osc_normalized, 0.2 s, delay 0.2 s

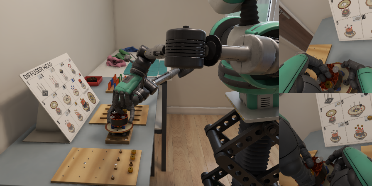R 526 92 878, 2 86 -50, 100 -1 2, 46, tips 18 5 124, 15 89 125, 6 44 74, -10 40 66, -21 39 59. L 505 97 931, 0 -1 -100, -72 -69 1, 21, tips 15 -29 124, 24 -64 125, 6 -65 125, -10 -40 66, -21 -39 59. Base. Camera 375 927 1296, 8 -94 -34, -100 -8 -2

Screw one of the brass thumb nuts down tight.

[0.000, 0.000, 0.000, 0.000, 0.000, 0.000, 0.05, 0.000, 0.000, 0.000, 0.000, 0.000, 0.000, 0.000, 0.000, 0.000, 0.000, 0.000, 0.000, 0.000, 0.000, 0.000, -0.003, -0.002, 0.002, -0.001, -0.008, 0.708, 0.59, 0.000, 0.000, 0.000, -0.006, 0.007, 0.000, 0.000, 0.007, 0.000, 0.000, 0.000, 0.000, 0.000, 0.000, 0.000, 0.000, 0.000, 0.000]
